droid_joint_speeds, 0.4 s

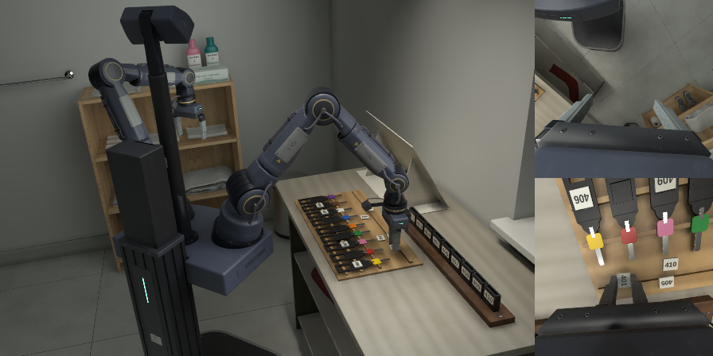R joints 34 29 -30 96 5 41 -11, 290 -575 45, 0 -1 -100, 78 63 0, 23. L joints -2 0 3 107 -21 75 10, 357 266 272, 0 0 -100, 0 100 0, 110. Torso joints 505. Base. Camera -1050 -1055 955, 74 52 -43, 54 -84 -8

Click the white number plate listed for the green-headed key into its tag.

[-0.54, -0.13, -0.40, 0.33, 0.05, -0.08, 0.94, 1.00, 0.00, 0.00, 0.00, -0.01, 0.00, 0.01, 0.00, 0.00, -0.002, 0.000, 0.000, 0.000]
